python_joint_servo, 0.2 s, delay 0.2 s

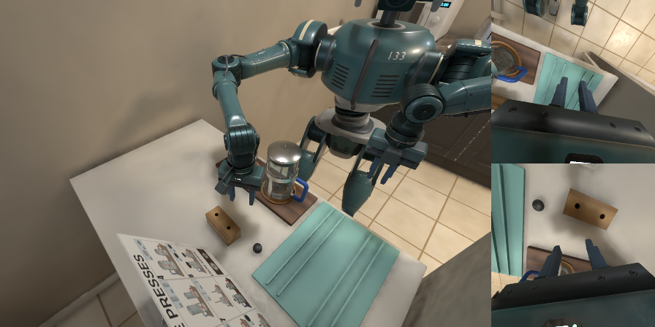R joints 87 28 -94 74 -91 84 28, 551 -151 915, -1 0 -100, 31 -95 0, 46. L joints 127 38 -124 126 -71 67 -107, 348 141 1000, -1 0 -100, 4 100 0, 22. Torso joints 401. Base. Camera 873 79 1424, -60 -41 -68, -56 83 0
right.servo_j([1.510, 0.482, -1.646, 1.294, -1.588, 1.460, 0.496])
right.gripper.move(0.046)
left.servo_j([2.210, 0.660, -2.159, 2.195, -1.233, 1.171, -1.864])
left.gripper.move(0.022)
torso.move(0.401)
base.move(0.000, 0.000, 0.000)

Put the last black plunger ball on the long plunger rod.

right.servo_j([1.464, 0.337, -1.651, 1.049, -1.600, 1.419, 0.097])
